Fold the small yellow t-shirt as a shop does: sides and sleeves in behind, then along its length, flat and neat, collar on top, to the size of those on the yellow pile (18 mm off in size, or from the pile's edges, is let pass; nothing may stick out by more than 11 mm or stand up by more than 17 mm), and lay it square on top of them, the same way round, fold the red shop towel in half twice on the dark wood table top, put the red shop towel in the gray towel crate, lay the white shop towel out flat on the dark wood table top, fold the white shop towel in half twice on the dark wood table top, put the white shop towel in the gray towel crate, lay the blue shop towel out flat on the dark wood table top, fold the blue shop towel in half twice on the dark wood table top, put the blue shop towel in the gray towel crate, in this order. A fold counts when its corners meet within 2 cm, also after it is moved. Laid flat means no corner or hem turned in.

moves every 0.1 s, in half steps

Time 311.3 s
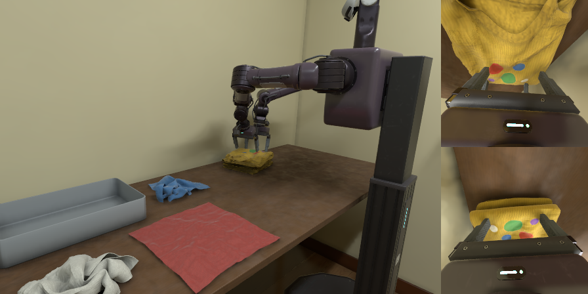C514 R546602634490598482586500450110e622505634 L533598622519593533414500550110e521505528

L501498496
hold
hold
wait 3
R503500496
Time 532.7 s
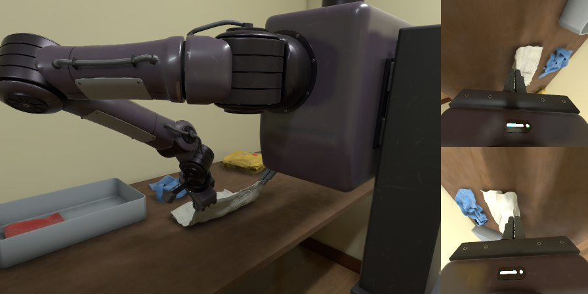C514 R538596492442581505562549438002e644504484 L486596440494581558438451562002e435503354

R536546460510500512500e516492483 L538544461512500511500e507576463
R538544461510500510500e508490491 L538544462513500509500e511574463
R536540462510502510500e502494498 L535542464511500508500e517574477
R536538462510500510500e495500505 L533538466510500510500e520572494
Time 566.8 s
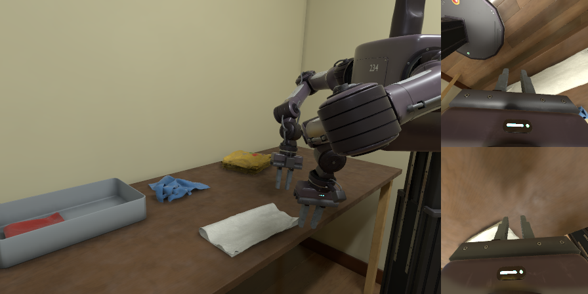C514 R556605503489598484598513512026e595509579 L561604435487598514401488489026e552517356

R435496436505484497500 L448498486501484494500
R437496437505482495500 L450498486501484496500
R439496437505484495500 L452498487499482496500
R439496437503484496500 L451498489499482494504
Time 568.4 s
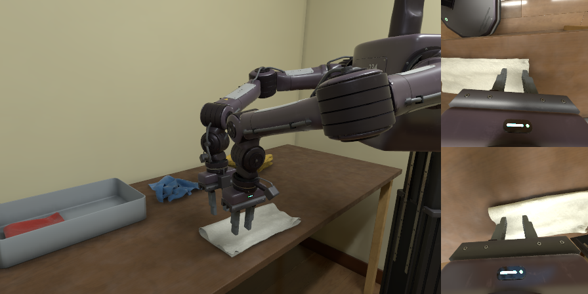C514 R499604450509600495581496559035e537508510 L514603425497599510419504441033e551511356

R448496455502486498500 L463498491501486496500
R465496469502492500500 L474498495500490498500
R485496485500496500500 L488498500
hold
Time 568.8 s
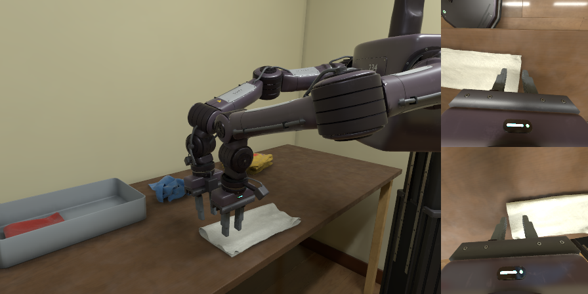C514 R492603443510599497577494564035e538507492 L509603423498599510423505436033e550511358

L502498502500500500500
hold
L502498500
hold
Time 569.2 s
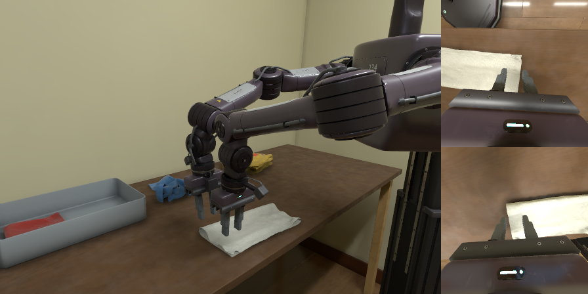C514 R492603444510599497577495564035e538507492 L509603423498599511423506436033e550511358

hold
hold
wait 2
R505500505 L502498502
R505500507 L501498504
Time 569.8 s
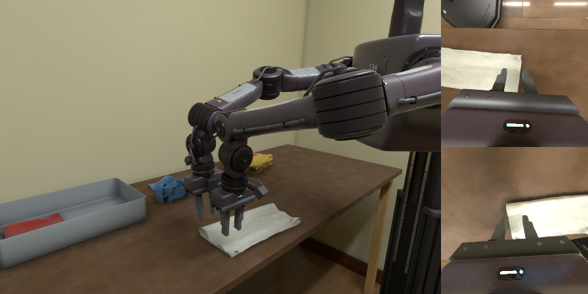C514 R492603444510599497577495564035e538507492 L509603423498599511423505436033e550511358

hold
hold
hold
R507530495502498502500 L507536493498498500500
R509558487504496503500 L511566486496496497500
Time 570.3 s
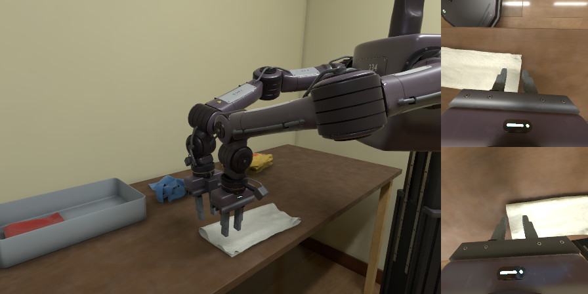C514 R492606444509600497577495564035e538509491 L509606423498599510423505436033e550512359

R508544489 L511550488
hold
R503498505500500502500
hold
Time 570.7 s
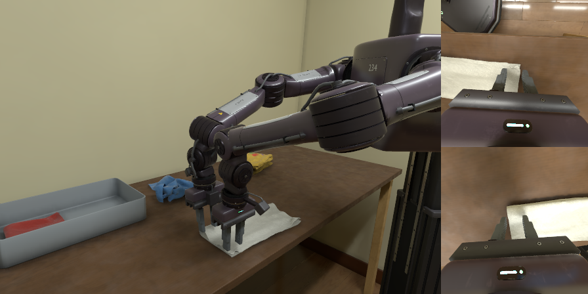C514 R493612442509600498576494565035e540513487 L510612421500600509424506435033e550515359

L502498502
hold
hold
hold
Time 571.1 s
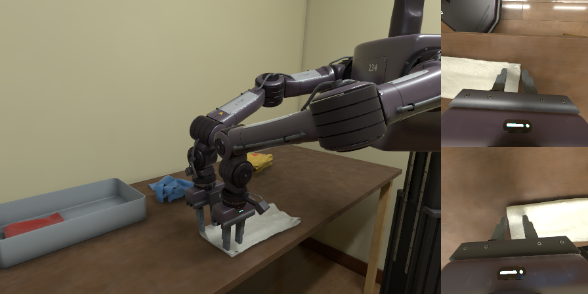C514 R493612442508600498576495565035e540513488 L510612421500600509424506435033e550515359

R506510503 L502508502
R504522503 L502518502
R504526503 L502524500
R504524503 L502522500
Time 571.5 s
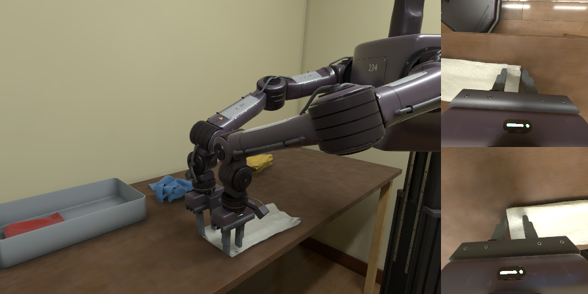C514 R492616442509600498576495565035e541515485 L510616422500600509424506435033e550517360

R504514501 L502512500
hold
hold
hold
hold
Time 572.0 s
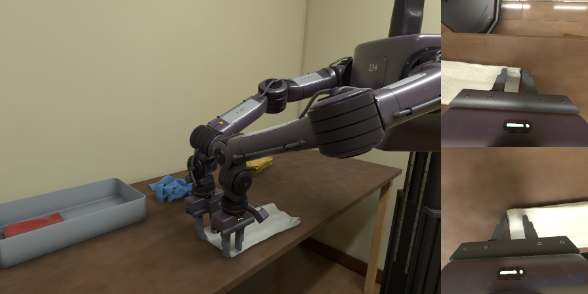C514 R492618442508600498576495565035e542517483 L510618421499600509424505435033e550518361

hold
R505500505 L502500500
R505502505 L502502502
R506502503 L502502502
R506502503
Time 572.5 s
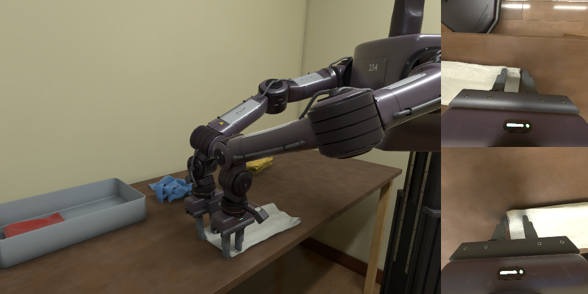C514 R492618442508600498576495565035e542517483 L510618421499600509424505435033e550518361

R506504503
L502502500
hold
L502500502500500500503
L502502502500500500503
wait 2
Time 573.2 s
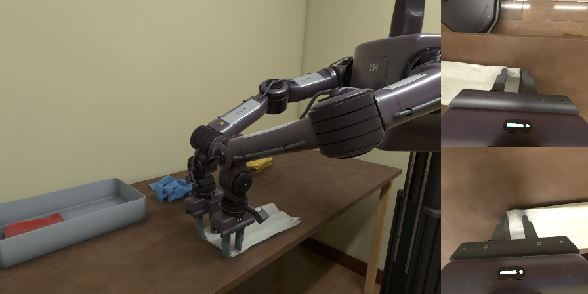C514 R492618442508600498576495565034e542518483 L510618422499600509424506435034e550519361

hold
hold
hold
R506504503500500498495 L500502500500500500494
hold
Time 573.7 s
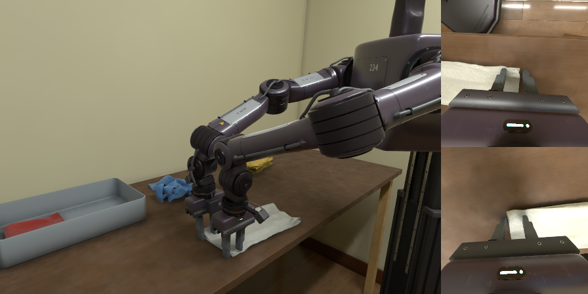C514 R492618442508600498576495565034e542518482 L510618422500600509424506435036e550519361

R506504503500500500500
hold
hold
hold
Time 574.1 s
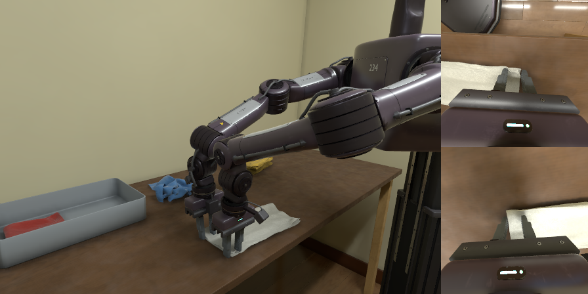C514 R492618442508600498576495565030e542518483 L510618422500600509424506435030e550519361

hold
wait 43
R507504503500500500493 L500502500500500502492
hold
R507504503500500498492
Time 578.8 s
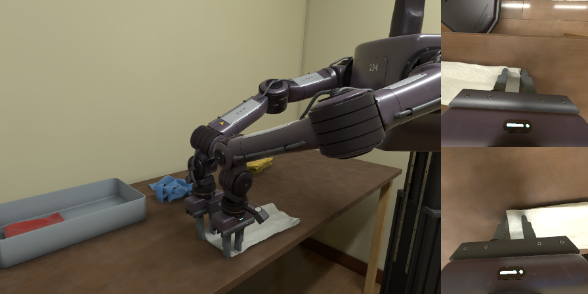C514 R492618442508600498576495565028e542517483 L510618422499600509424505435029e550519361

hold
hold
hold
R506504503498500500495 L502502500498500500494
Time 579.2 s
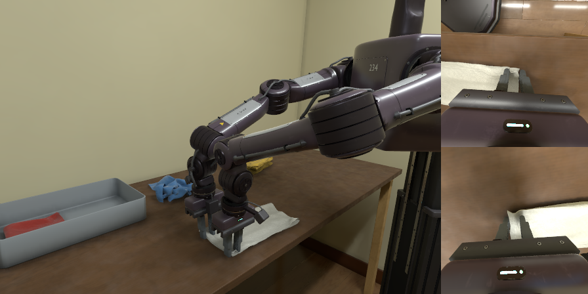C514 R492618442508600499576494565018e542518482 L510618422499600509424505435017e550519361

hold
L502502500
hold
R506504503500500500493 L502502500500500500494
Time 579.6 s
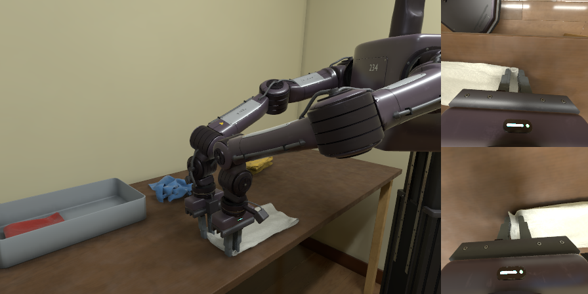C514 R492618442509600498576494565013e542518482 L510618422499600509424505435013e550518361

hold
hold
hold
R506504503500500500495 L502504500500500500495
hold
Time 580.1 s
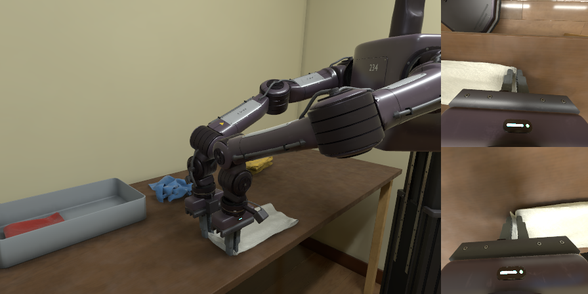C514 R492618442509600499576494565011e543518482 L510618422499600509424505435008e550518361

hold
hold
R506504503498500502495
hold
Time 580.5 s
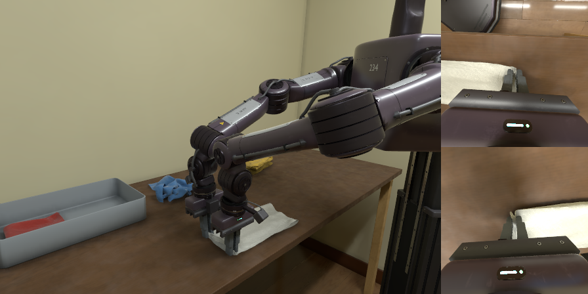C514 R493618442508600498576495565009e542518483 L510618422499600509424506435008e550518361

hold
hold
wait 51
R504504503 L504504501
hold
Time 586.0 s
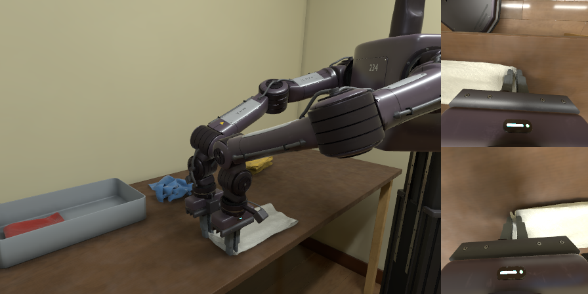C514 R492618442508600498576495565009e542517483 L510618422499600509424506435008e550518361

R504502503 L504504501
hold
R504502503500500500500 L504502501
hold
R506502503
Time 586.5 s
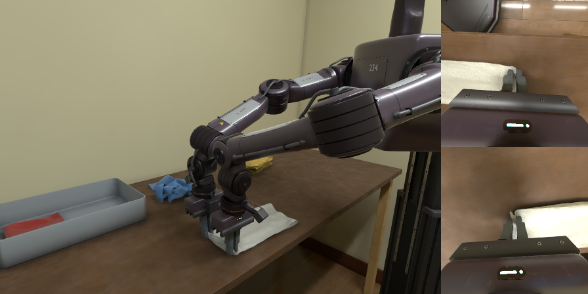C514 R492618442508600498576495565009e542518483 L510618422499600509424506435007e550518361

hold
hold
hold
R506500503 L504502499
hold
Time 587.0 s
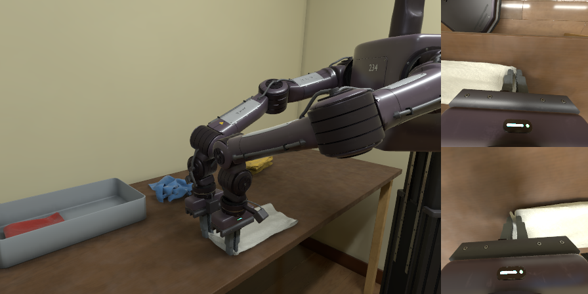C514 R492618442508600498576495565009e542517483 L510618421499600509424506435007e550518361

R506498503 L504500501
hold
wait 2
R503496505 L504500501
L504498501
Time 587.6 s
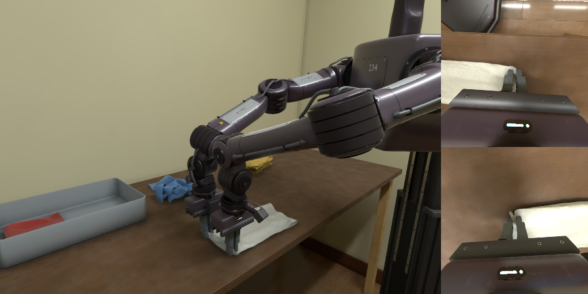C514 R493618442508600498576495565009e542517483 L510617421499600509424506435007e550518361

R506494503
R506494503 L504498501
R505494505 L504496501
R505494505
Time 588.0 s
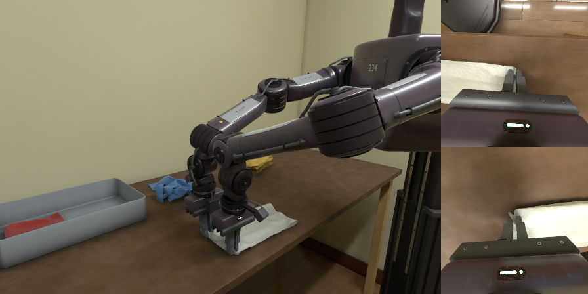C514 R492617442508600498576495565008e541517484 L510617421500600509424506435006e550518360

L502498500498500500495
hold
hold
hold
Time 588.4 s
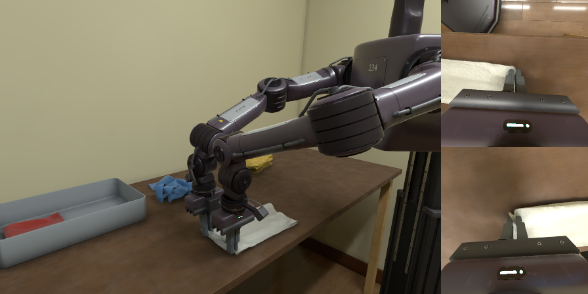C514 R492617442508600498576495565008e541516484 L510616422500600509424505435003e550518361

hold
hold
R507488505 L506492503500500502500
R512474511498500500500 L511478506
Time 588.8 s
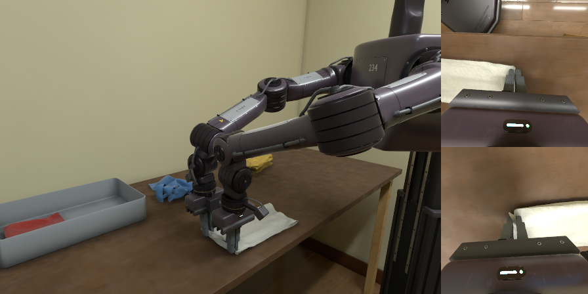C514 R493616442508600498576495565008e541516485 L510616422499600509424505435003e550517360

R517458518496500501500 L516462511497500504500
R522448521495500503500 L521450518497500506500
R526444523495500503500 L526448523497502506500
R528448526495500503500 L530452524497502504500
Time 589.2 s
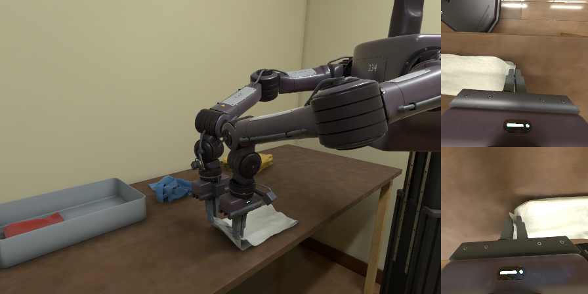C514 R497606445507600495576498565008e537509501 L514606425496600507424501435003e550514359

R530452526495500503500 L530452524497500504500e490474510
R532452526495500505500 L532456526495500505500e484458517
R535458531495500505500 L533460529495502507500e484456521
R538462534493500503500 L537464532497502506500e485456526
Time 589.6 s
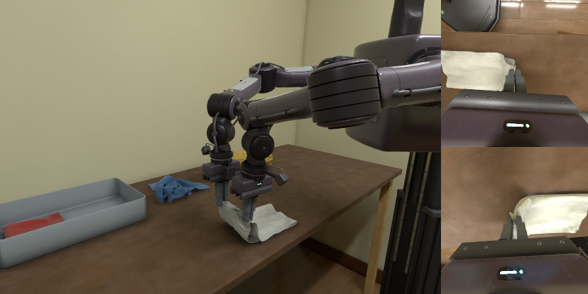C514 R503596451503600491576503565008e537503518 L521597431492600504423496436003e548506361

R540468534493500503500 L541468532497500506500e484458528
R542472535495500503500 L542470535497500506500e485458538
R544478537495502503500 L544476537495502505500e483466546
R543482539495502503500 L544482537495502505500e484462550
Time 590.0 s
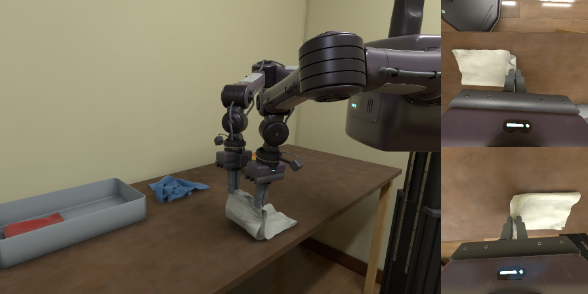C514 R511591458501599487576508564008e541501533 L528591437488599502423492436003e545497368

R544492537493500505500 L544492537497502507500e486474550
R542502535493500505500 L542502535497502507500e487482555
R540518534493500505500 L539518532494500509500e487486567
R539530532493500507500 L537532530494500509500e488504571
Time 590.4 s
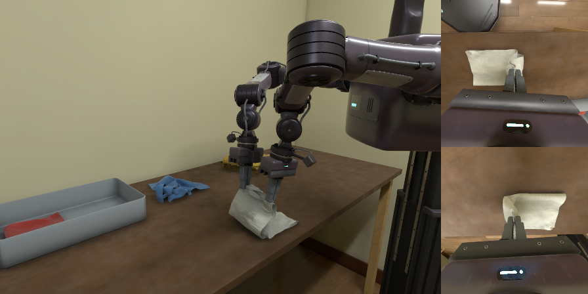C514 R521591467496598481576515563004e548502546 L538591446482598499424485437002e542492382

R539538532493500507500 L537536528494502509500e491520568
R535538529491500506500 L535536527496502509500e494526562
R534540527491500506500 L536540525496502509500
R534540525493502507500 L534540525495502507500
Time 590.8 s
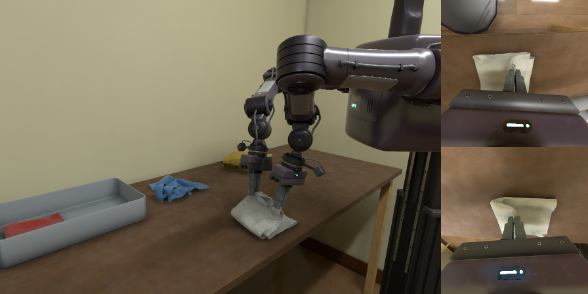C514 R529599473491596475575523562004e557507557 L546600452475597495424477439002e540497396

R532540525495502505500e532512533 L532540523495500507500
R530538524495500503500 L532540523497500506500
R525530519 L529532520
R518522514 L520522514500500502500
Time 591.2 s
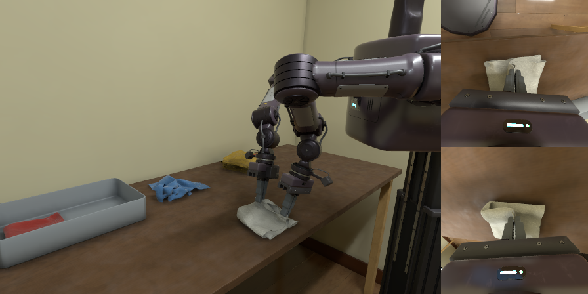C514 R535608479489595472575527561004e563510563 L552608458471595493425473440002e542504408

R509510506500500502500 L511512504
hold
hold
hold
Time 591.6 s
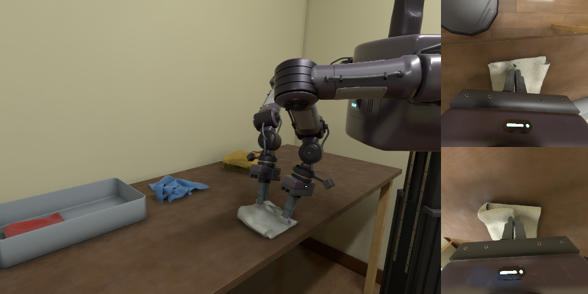C514 R536609480488595471575527561004e565511564 L553610459470595493425472440002e542506410

hold
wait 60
R506498501 L506498501
R509498504 L509500504
R515500509 L515500507
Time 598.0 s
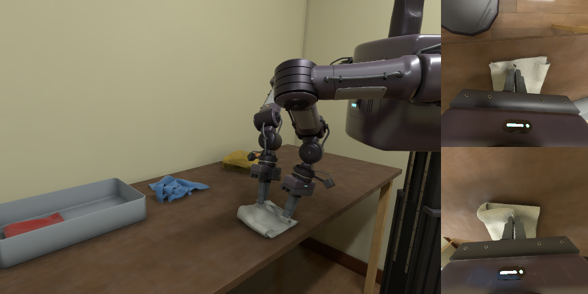C514 R537609480488595471575527560004e565511565 L554610459471595493425472440002e542506411

R516500511 L518500510
R516502511 L518504510
R515504509 L517508509
R513510509 L515512509
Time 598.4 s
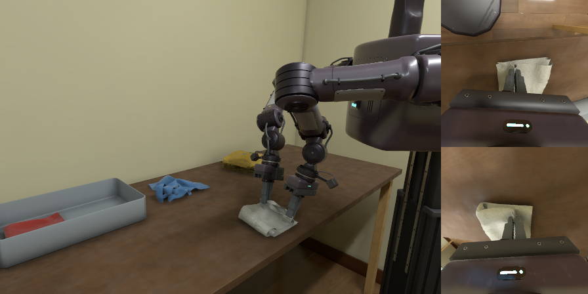C514 R540610483488595471575527560004e568511567 L557611462470595493425472440002e544508414

R511514508 L513514507
R509514506 L509512504
R507510503 L507510503
R504506503 L506506501
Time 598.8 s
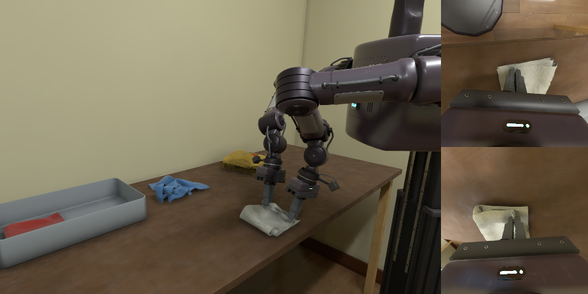C514 R542613484488595471575527560004e570512568 L559614464470595493425472440002e545510417

hold
hold
hold
hold
R495488493500498500500 L496490491500498500500
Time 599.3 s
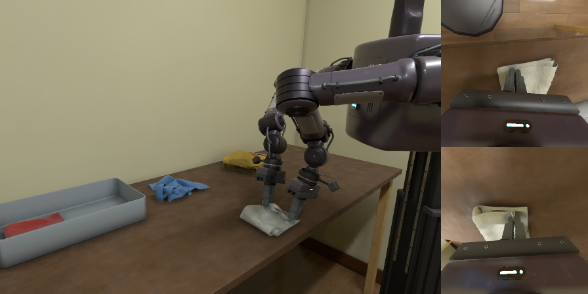C514 R542613484489595471575527561004e570512568 L559614464470595493425472440002e545510417

R486478487500496500500 L487480485500496500500
R478468477500492500500 L480470478500492500500
R473462470502490500500 L475462473500490500500e488470467
R470456468504494499500 L470456468501494496500e486452457
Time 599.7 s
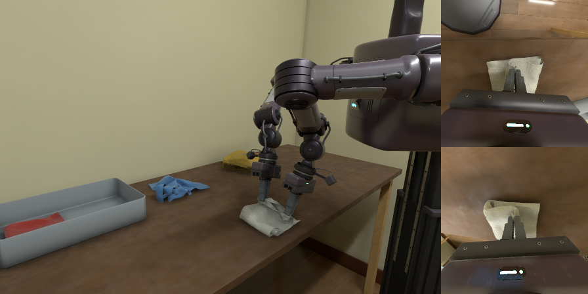C514 R537606479491595471571527565004e566510565 L554607459471595491429473436002e543506411

R468452467505500495500e456478465 L468454465503498494500e489434449
R468450465507504493500e451474458 L468450465505502493500e492436435
R468450463509504494500e450476452 L470450466506504491500e496452426
R475460469509504494500e458480455 L475458471506504491500e500470429
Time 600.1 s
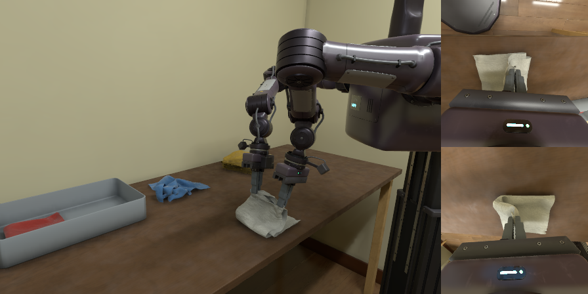C514 R529596472494597476574520565004e556505556 L546597452477597495426480436002e541493398

R482470478507504493500 L484468479506504491500e503480443
R493484493505504495500 L499484494e501490472
R504496503 L512496511e499500504
R512504511498498502500 L521506520498500502500e498508530
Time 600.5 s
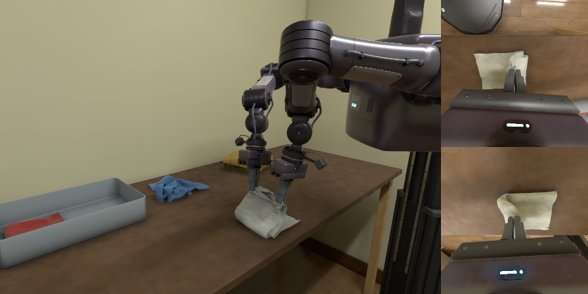C514 R528593471497598479576516564004e552503552 L546594451480598498425483437002e541490391

R517512516495496505500 L524512523497498506500
R522522521492496509500 L526522521494496509500
R524530521492496509500 L526532521494494511500
R526536523492494509500 L526538523494494511500
